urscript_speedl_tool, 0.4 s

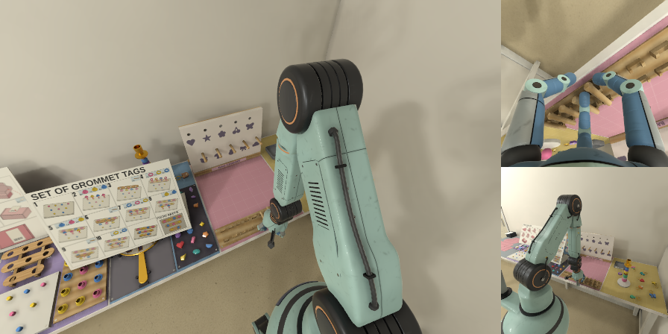R 82 738 350, -9 98 20, -70 -21 68, 29, tips 0 -23 147, 19 11 146, -19 11 146. Base. Head -25 47. Camera 1562, 0 73 68, 100 0 0

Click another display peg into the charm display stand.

speedl(in_tool([0.000, 0.000, 0.000, 0.00, 0.00, 0.00]), a=5)
rq_move(230)
set_thumb([0.000, 0.023, 0.000])
set_index([-0.016, -0.007, 0.000])
set_middle([0.017, -0.007, 0.001])
set_base([0.000, 0.000, 0.000])
set_head([0.00, 0.00])
